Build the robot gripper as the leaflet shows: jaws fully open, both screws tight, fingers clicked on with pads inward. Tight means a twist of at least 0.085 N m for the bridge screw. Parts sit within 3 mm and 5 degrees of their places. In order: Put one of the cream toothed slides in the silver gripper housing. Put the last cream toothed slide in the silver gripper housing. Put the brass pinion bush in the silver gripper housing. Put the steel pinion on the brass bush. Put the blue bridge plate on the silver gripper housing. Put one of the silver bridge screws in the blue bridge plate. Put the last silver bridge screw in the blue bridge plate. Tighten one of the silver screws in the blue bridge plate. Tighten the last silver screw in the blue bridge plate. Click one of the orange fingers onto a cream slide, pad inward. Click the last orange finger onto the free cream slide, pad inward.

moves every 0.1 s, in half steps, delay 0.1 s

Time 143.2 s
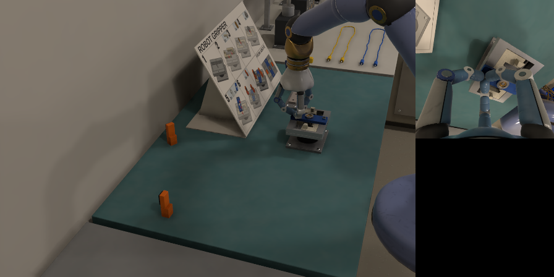C533 R555684564500600500582500443004t500490632i509505632m492505632e589586500

R498496501502564499500
hold
Rt500507494i493495495
hold
R500500500500500500500
hold
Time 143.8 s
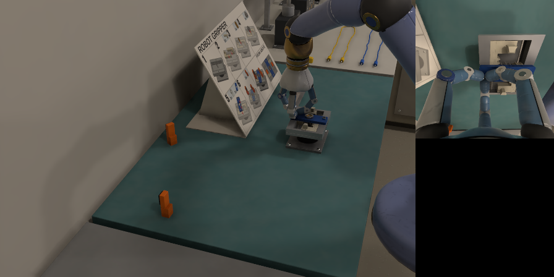C533 R555684564500600500562500422004t500490632i509505632m492505632e586587498

hold
hold
R501498502500494500500t500506495i494496496m505496496
R501496502500486500500t500503498i498498499m502498499
R499496503500466500500t500499500i501500500m500501500
R499496503500442500500i501501500m499501500
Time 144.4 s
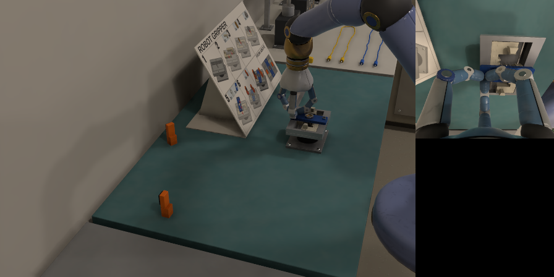C533 R555684564500600500572500431004t500490632i510505632m491505633e587586499

R500500500498416501500t500497500i502501499m499501499
R500502500498396501500t500497500i502501500m498501499
R502500499500386500500t500496500i503502500m497502500
R502500499500384500500
R500500500498384501500i501501500
